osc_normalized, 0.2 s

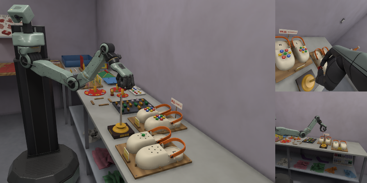R 642 510 264, 0 0 -100, 86 51 1, 4, tips 23 38 129, 25 70 131, 8 53 78, -13 50 69. Base. Camera 1759 85 667, -86 39 -33, 40 92 4

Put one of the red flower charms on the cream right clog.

[0.000, 0.000, 0.000, 0.000, 0.000, 0.000, 1.00, 0.000, 0.000, 0.000, 0.000, 0.000, 0.000, 0.000, 0.000, 0.000, 0.000, 0.000, 0.000, 0.294, 0.000, -0.002]
